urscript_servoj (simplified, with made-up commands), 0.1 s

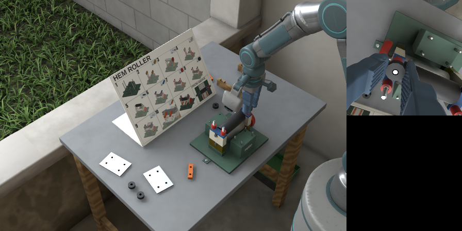R joints 1 23 119 0 37 -14, 489 -7 153, 0 0 -100, -23 97 0, 24. Torso joints 193. Base. Camera -177 818 1189, 56 -42 -72, -62 -78 -3
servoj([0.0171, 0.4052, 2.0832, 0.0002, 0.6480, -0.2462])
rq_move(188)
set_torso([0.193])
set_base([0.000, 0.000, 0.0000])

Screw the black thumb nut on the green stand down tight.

servoj([0.0168, 0.4158, 2.0655, -0.0033, 0.6528, 0.2985])
rq_move(255)
set_base([0.000, 0.000, -0.0002])
